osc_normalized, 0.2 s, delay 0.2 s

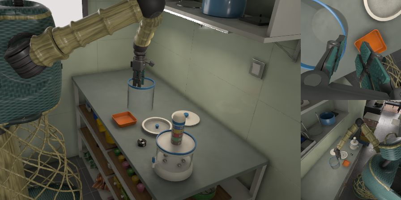R 626 67 225, 0 0 -100, -64 -77 0, 32. Base. Camera 162 -1319 884, 32 82 -47, 94 -33 7

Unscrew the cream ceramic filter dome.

[0.017, -0.276, 0.080, 0.005, -0.007, -0.204, -0.33, 0.000, 0.000, 0.000]
